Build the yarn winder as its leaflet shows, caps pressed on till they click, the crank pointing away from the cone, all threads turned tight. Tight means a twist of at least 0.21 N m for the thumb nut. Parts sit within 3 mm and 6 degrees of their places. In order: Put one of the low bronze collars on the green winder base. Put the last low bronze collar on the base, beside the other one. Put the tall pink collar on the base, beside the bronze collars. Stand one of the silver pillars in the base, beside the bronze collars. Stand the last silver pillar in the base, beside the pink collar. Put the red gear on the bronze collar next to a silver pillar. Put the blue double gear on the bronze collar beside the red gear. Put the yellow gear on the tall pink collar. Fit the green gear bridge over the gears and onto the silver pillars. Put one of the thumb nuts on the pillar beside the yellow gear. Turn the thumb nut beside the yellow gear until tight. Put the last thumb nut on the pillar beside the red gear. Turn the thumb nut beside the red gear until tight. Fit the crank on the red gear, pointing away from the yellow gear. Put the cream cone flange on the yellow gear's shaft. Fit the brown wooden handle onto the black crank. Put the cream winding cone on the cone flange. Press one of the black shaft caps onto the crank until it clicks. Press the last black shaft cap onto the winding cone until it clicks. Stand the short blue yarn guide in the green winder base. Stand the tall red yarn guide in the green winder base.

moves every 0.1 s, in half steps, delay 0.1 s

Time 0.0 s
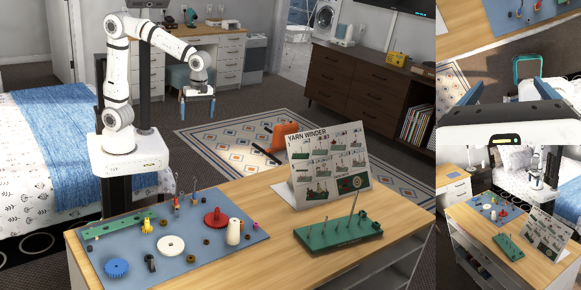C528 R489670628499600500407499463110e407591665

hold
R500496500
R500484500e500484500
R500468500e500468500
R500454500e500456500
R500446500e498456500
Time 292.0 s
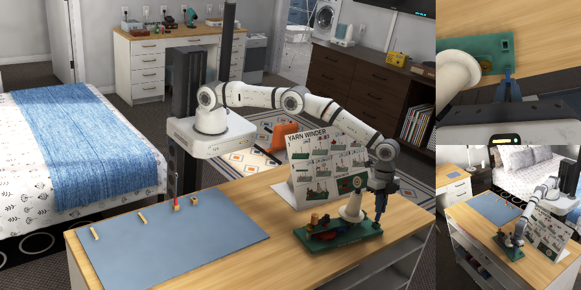C528 R661714549507598481591501541009e584638615

R501512496
R500510498
R500510500
R500510500
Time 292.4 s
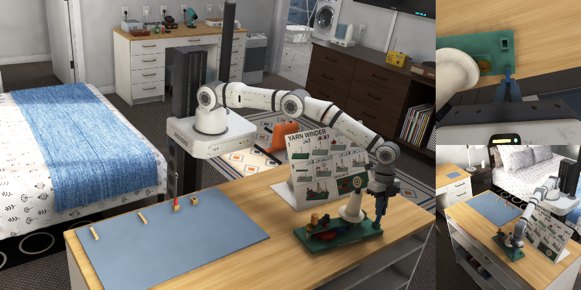C528 R661716548507598481591501541009e584641615

hold
hold
hold
hold
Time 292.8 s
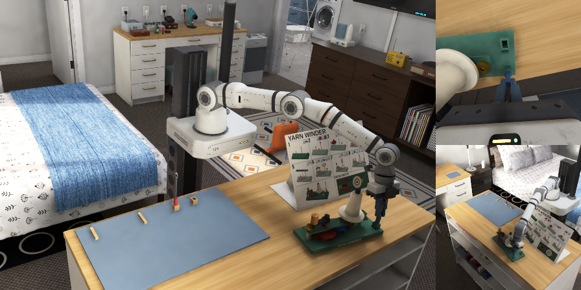C528 R661718548507598481591501541009e584642614

hold
R500512500
R500522500
R500526500
R500518500
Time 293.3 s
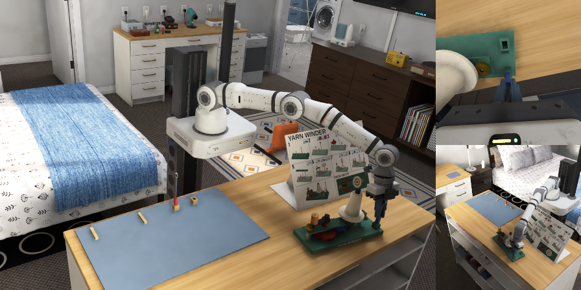C528 R661720548507598481591501541009e584643614

hold
hold
R500504500500500500511
hold
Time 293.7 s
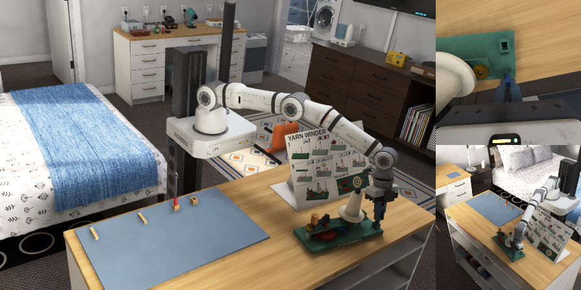C528 R661722548508598481591501541009e585644614

hold
hold
R498496502
R500484500
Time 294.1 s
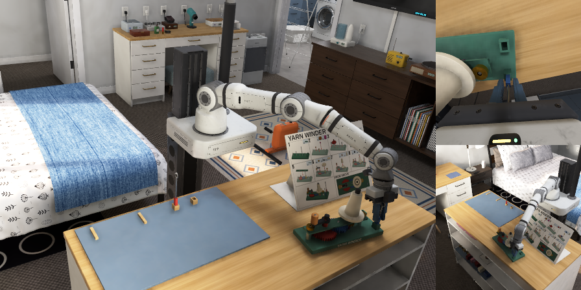C528 R661722548508598481591501541020e585644614

R500470500
R500454500
R498444500
R500440500
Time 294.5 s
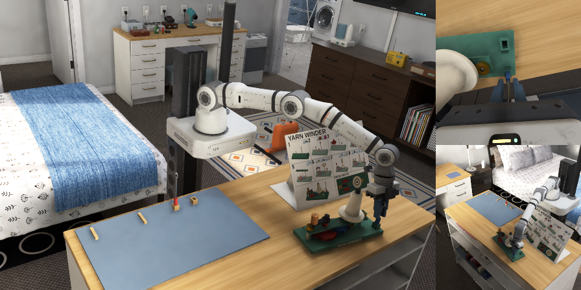C528 R661717548508598481591501541020e584641615

R500442500
R500444500
R498446502
R498450500
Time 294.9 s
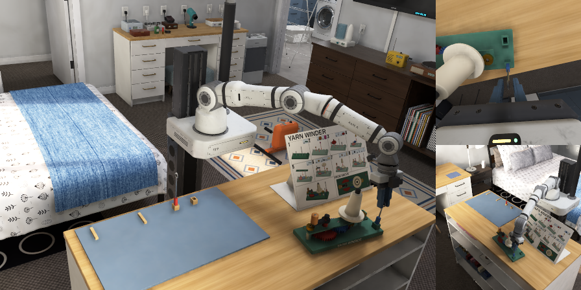C528 R661706548508598481591501541020e583636615

R496450501
R484436501500502502500
R468418501500508500500
R440422506502518500500
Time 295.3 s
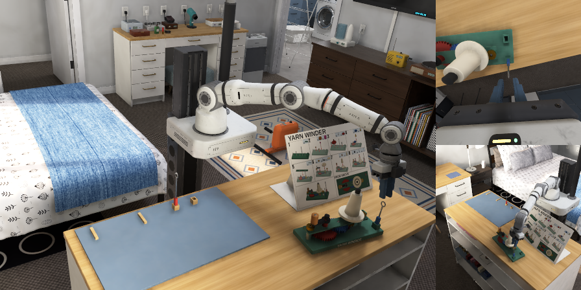C528 R660695548507598481591501541020e582631616

R420440507502526500503
R412466506502534502500
R414484508504538501504
R416498507504542501500
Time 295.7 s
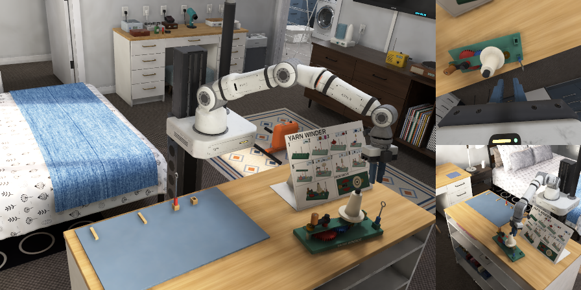C528 R646682549504598480597501525020e573611619

R418502505502542502506
R418502507502540502500
R418502507504540499506
R418502507504540499500
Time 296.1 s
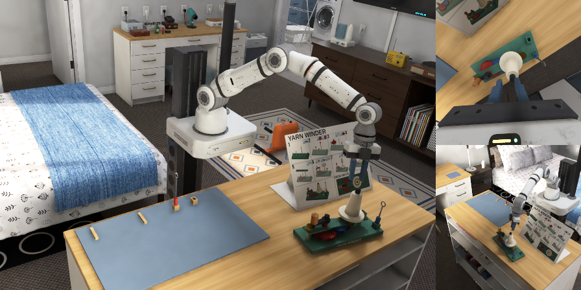C528 R629682551498598482600501497026e564599621

R418502507504542499500
R420502507502540500500
R418502507502540500503
R418502507502540500500
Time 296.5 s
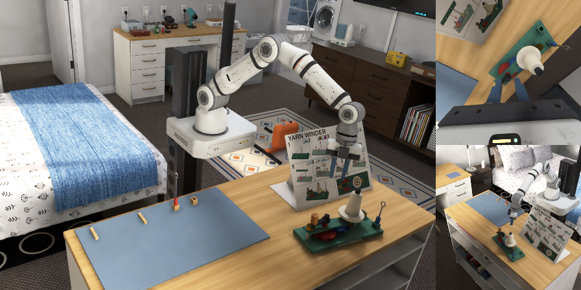C528 R613683552495599485595500468027e556591623

R420502507504540499500
R424502506504538499500
R430502505502536500500
R446502507502526500500
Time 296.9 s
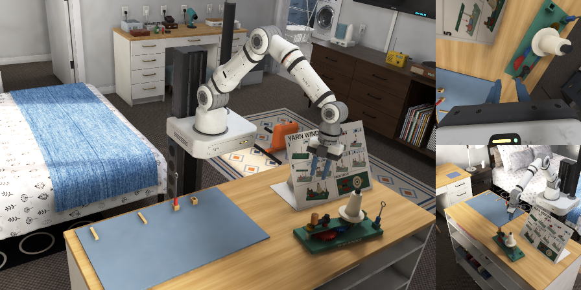C528 R596684554492599489583500444030e548585624

R466500505502518500500
R484500503
hold
hold
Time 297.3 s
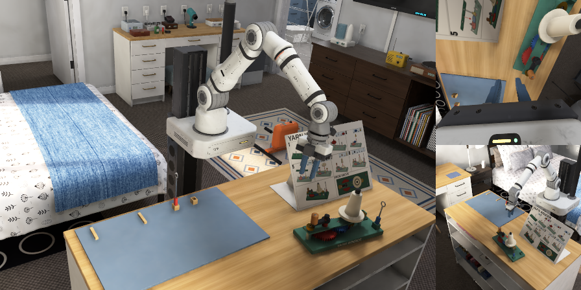C528 R589684555491599491574500433030e544583625

hold
R490500502500506500500
R476500502500512500500
R454500503500522500500
R438502506502530498500
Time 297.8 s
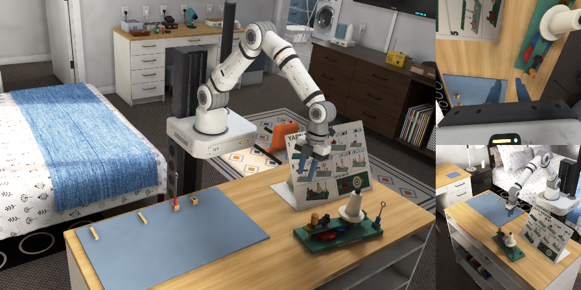C528 R586684555490599491571501430030e543582625

R428504508502536498500
R422502507502540498500
R420502507502542498500
R420502507502540498500
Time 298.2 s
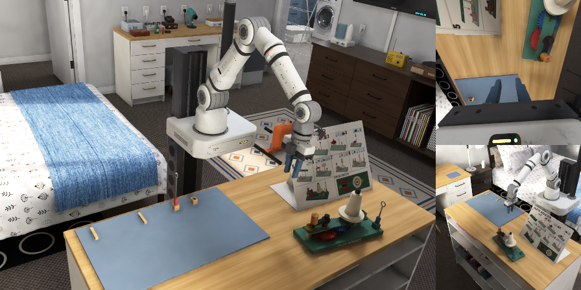C528 R573685556490599494553500415030e536578626

R420502507502540498500
R420502509502540498500
R420502509502540498500
R420502507500540498500
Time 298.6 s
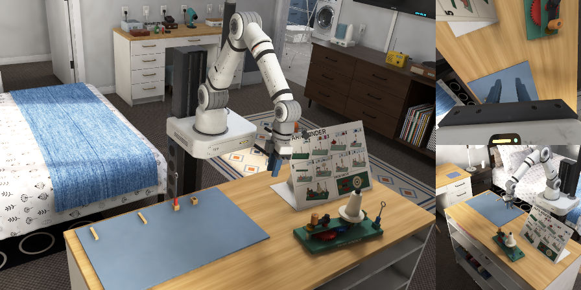C528 R557685558491600498526500404030e528575628

R420502505500540498500
R420504507500542498500
R420504507500542498500
R420504507500540498500
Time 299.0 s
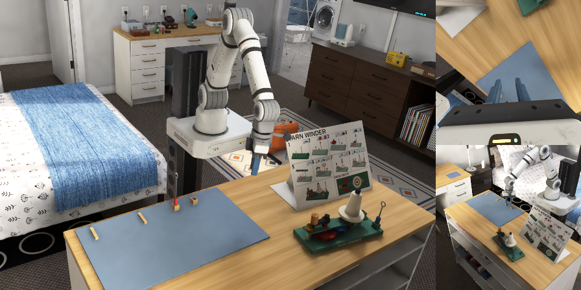C528 R541686559493600500498500400030e521572629

R420502507500540498500
R420502507500540498500
R422502507500540498500
R422502507500540498500
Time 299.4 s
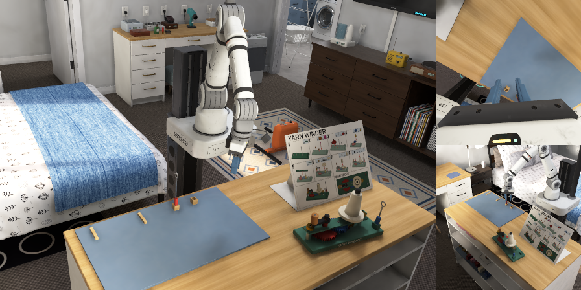C528 R525687561495600502470500405030e514571631

R420502507500540498500
R420502507498540498500
R420504507498540498500
R420502505498540498500
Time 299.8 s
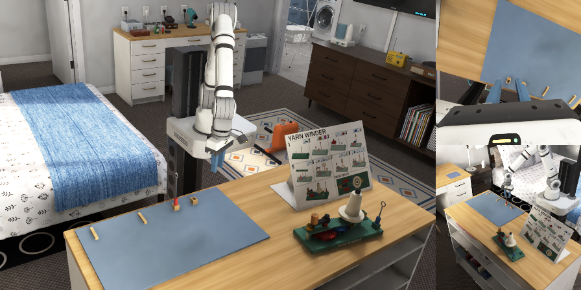C528 R509687562498600502444500417030e507570632

R414504506500540498500
R408504507500538498500
R402504508498532500500
R404502507498524500500
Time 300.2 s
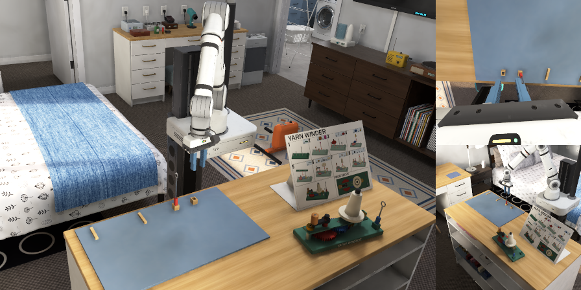C528 R492688563500600501424501435030e501570633

R422502507500514500500
R448502504500506500500
R476502502
hold
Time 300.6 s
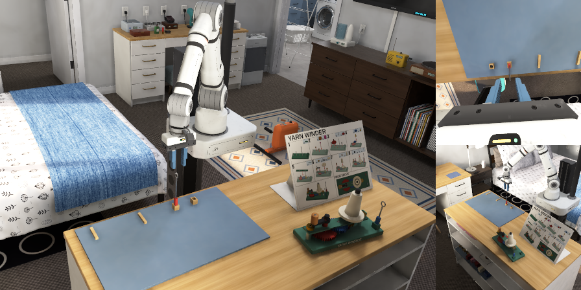C528 R476689565501600501417501445030e495570632

hold
hold
hold
R500510500
R502524502
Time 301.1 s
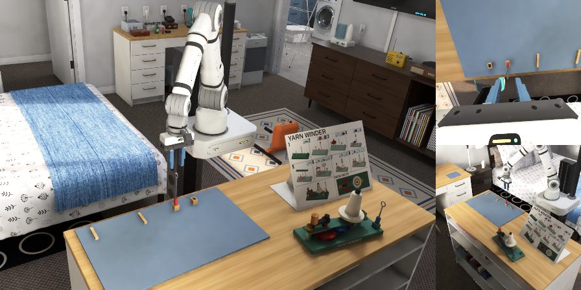C528 R475689565500600501417501445030e494570632

R502542502
R502552500
R500558500
R500558500
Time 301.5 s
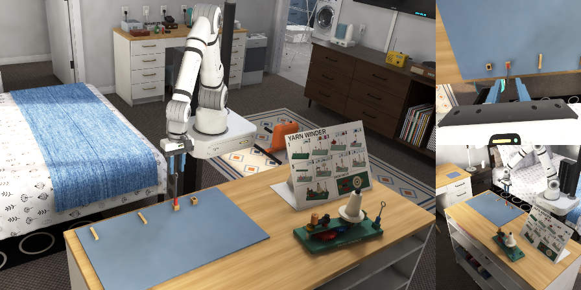C528 R476696565500600501417501445030e493573628

R500558500
R500556500
R500550500
R500542502
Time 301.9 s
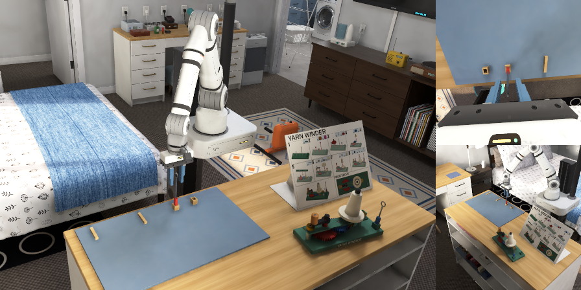C528 R476708565500600501417501445030e491577620

R500530502
R500518500
R500508500
hold
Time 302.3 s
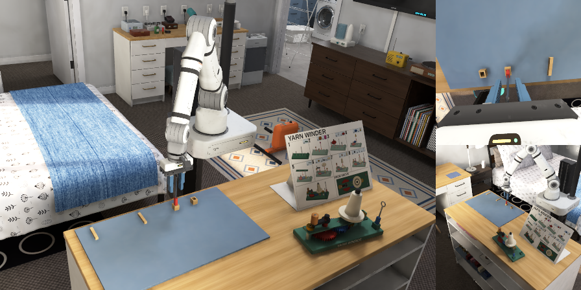C528 R476714565500600501417501445030e490580616

hold
hold
R500500500500500500470
hold
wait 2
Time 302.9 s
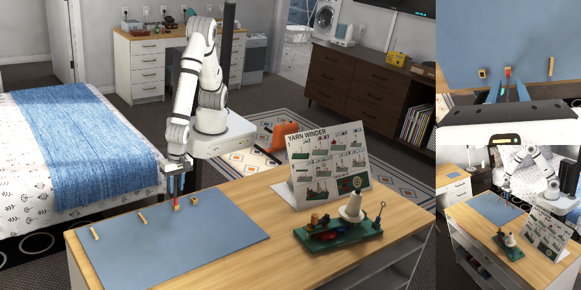C528 R476715565500600501417501445026e490580616

hold
hold
hold
hold
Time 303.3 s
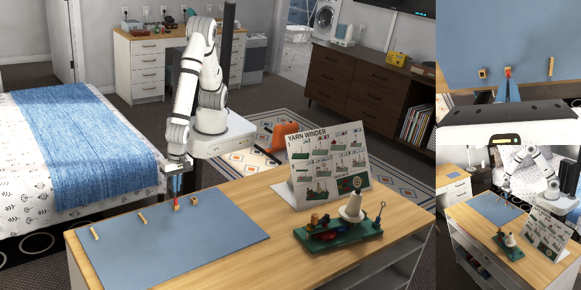C528 R476715565500600501417501445004e490580616

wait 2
R500484500
R500470500
R500460500
R502462500
R512456498
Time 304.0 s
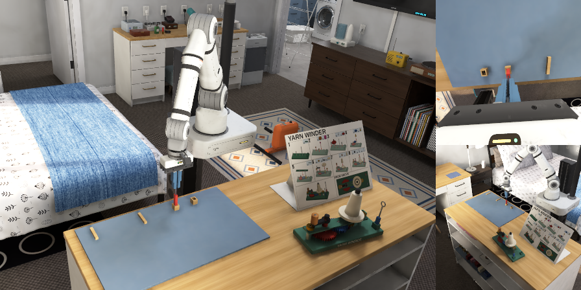C528 R476710565500600500417500445004e491578619

R528452499
R561456500500502500500
R589466500
R609474499500502500500
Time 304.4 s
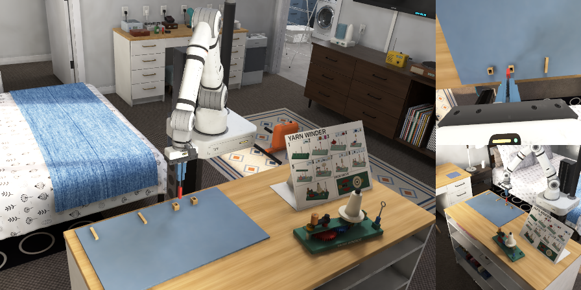C528 R481701565500600500416500445004e495574625

R617474497500502500500
R619476499
R619476497500504498500
R619478497
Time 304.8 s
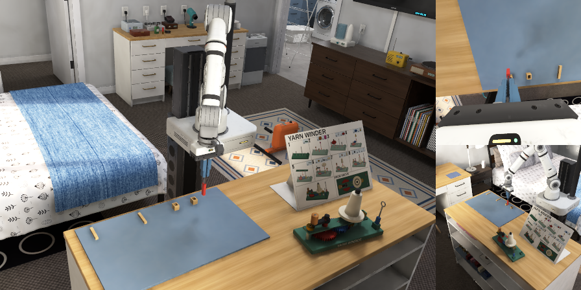C528 R504696564499600500416499446004e505571629

R621478499502504498500
R621478499
R621480499500504498500
R621482497
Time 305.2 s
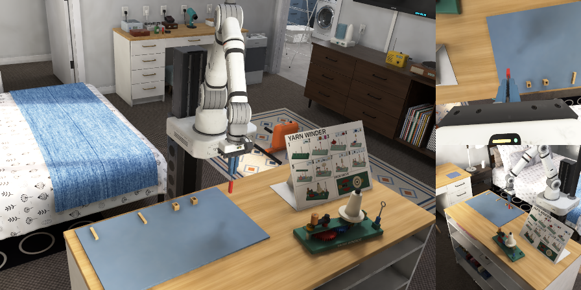C528 R528691564499600501414500448004e514571631

R621484497500504498500
R621488499
R621488499500504500500
R621490499
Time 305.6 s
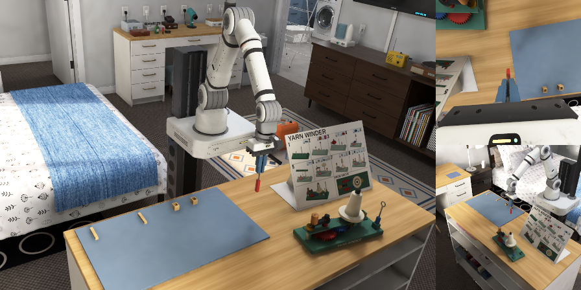C528 R552688563499600500413500451004e524573630

R623490496500504498500
R621494499
R621494499502504498500
R621498499
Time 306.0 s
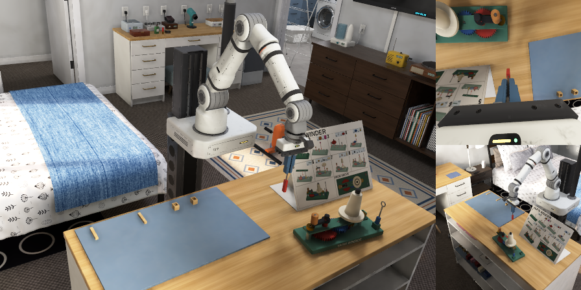C528 R577686563499600500412499453004e535577628

R621500499500504500500
R619504499
R619504499500502498500
R619508499500502498500
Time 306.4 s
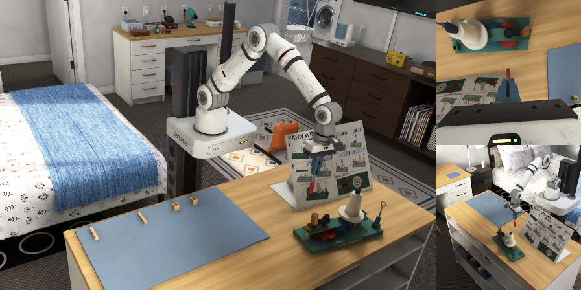C528 R601686562499600500411499455004e548585624

R621508497500504498500
R621510499
R619510499500504498500
R619512499
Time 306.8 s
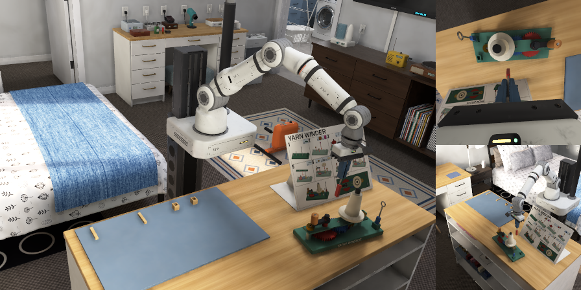C528 R625688562499600501410499457004e562598621

R615516498
R599532498500502498500
R577550500
R547554501
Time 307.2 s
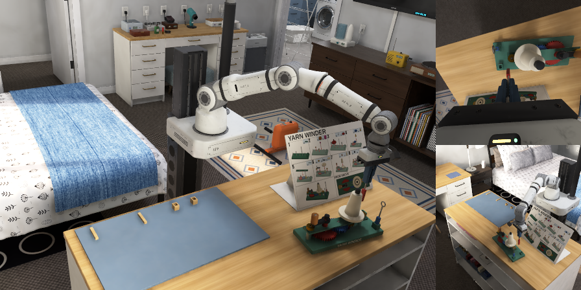C528 R648691561499600501409500458004e577618618

R522548498
R508534499
R502522500
hold
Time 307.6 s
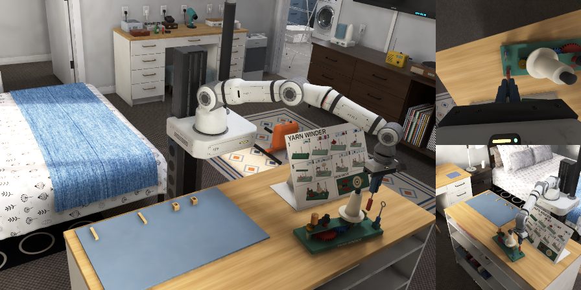C528 R655701561500600501409500459004e582630616

hold
R498498500
hold
hold
